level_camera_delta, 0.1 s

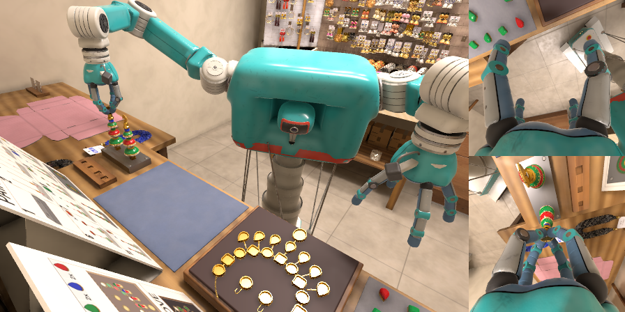R -339 286 688, 0 100 0, -98 0 20, 4, tips 0 -9 122, 10 0 123, 0 9 123, -9 0 123. L 301 311 343, 0 100 1, -97 0 25, 126, tips 0 73 123, 73 0 123, 0 -73 123, -73 0 123. Base. Camera 431, 2 53 85, 100 -3 0

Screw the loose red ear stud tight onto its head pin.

R500499499499552499496t500512492i480500487m500480487r521500487 L500500500 B500500500
